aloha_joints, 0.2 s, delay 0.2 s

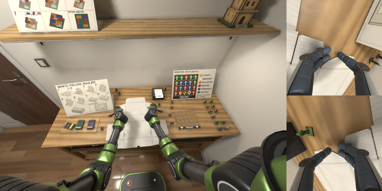R joints -16 9 75 -56 -40 -113, 644 -151 23, 39 -14 -91, -86 31 -41, 15, tips 0 -16 145, 12 17 148, -12 17 148. L joints -15 8 76 -55 -39 -115, 643 168 23, 39 14 -91, 85 32 41, 16, tips 0 16 146, 12 -17 148, -12 -17 147. Torso joints 712. Base. Head -5 50. Camera 109 -7 894, 64 -6 -76, -10 -100 0
[-0.253, 0.144, 1.328, -0.965, -0.676, -2.005, 0.13, 0.000, 0.016, 0.146, 0.012, -0.017, 0.148, -0.012, -0.017, 0.147, -0.285, 0.157, 1.311, -0.981, -0.690, -1.979, 0.12, 0.000, -0.016, 0.145, 0.012, 0.017, 0.148, -0.012, 0.017, 0.148, 0.712, 0.000, 0.000, 0.000, -0.096, 0.869]

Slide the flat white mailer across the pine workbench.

[-0.283, 0.152, 1.423, -0.846, -0.819, -2.110, 0.14, 0.000, 0.016, 0.145, 0.012, -0.017, 0.147, -0.012, -0.017, 0.147, -0.308, 0.092, 1.482, -0.900, -0.754, -2.094, 0.28, 0.000, -0.029, 0.145, 0.012, 0.031, 0.147, -0.012, 0.030, 0.147, 0.712, 0.000, 0.000, 0.000, -0.096, 0.869]
